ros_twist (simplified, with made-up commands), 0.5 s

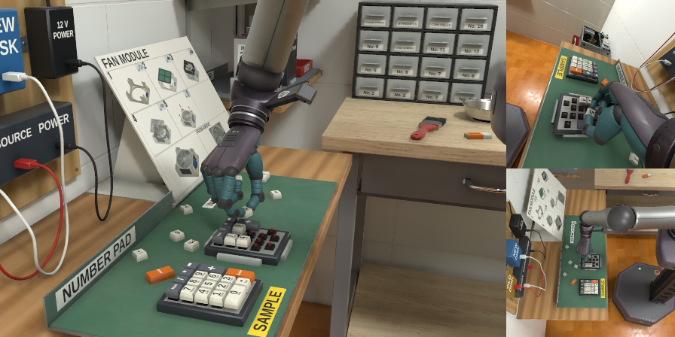R 476 118 56, -20 2 -98, 14 99 0, 5, tips 18 31 107, 18 60 109, 6 44 69, -10 41 62, -22 40 56. Base. Camera 106 791 398, 44 -83 -33, -88 -47 1

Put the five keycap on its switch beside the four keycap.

twist: {linear: {x: -0.016, y: 0.020, z: -0.020}, angular: {x: 0.01, y: 0.01, z: 0.40}}
gripper: {position: 0.002}
thumb: {thumb_x: 0.000, thumb_y: 0.000, thumb_z: 0.000}
index: {index_x: 0.000, index_y: 0.000, index_z: 0.000}
middle: {middle_x: 0.000, middle_y: 0.000, middle_z: 0.000}
ring: {ring_x: 0.000, ring_y: 0.000, ring_z: 0.000}
little: {little_x: 0.000, little_y: 0.000, little_z: 0.000}
cmd_vel: {linear: {x: 0.000, y: 0.000}, angular: {z: 0.000}}
